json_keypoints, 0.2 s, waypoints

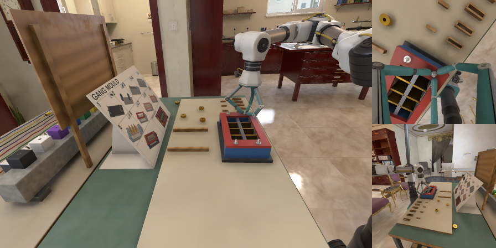R 295 -443 52, 4 -2 -100, -98 20 -4, 17, tips 0 -14 167, 13 7 168, -13 8 168. Base. Camera 605 230 417, -8 -88 -47, -99 12 -6
{"arm": {"points": [290.2, -441.4, 171.6, 313.1, -446.9, 52.5, 277.2, -439.5, 50.9], "thumb": [0.0, -13.7, 166.9], "index": [13.3, 7.5, 168.1], "middle": [-12.9, 8.3, 167.9]}, "base": [0.0, 0.0, 0.000]}

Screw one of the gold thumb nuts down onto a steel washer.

{"arm": {"points": [290.2, -441.5, 171.6, 314.9, -447.4, 52.6, 275.7, -439.3, 50.8], "thumb": [0.0, -15.0, 166.9], "index": [14.4, 8.2, 168.1], "middle": [-13.9, 8.6, 167.8]}}
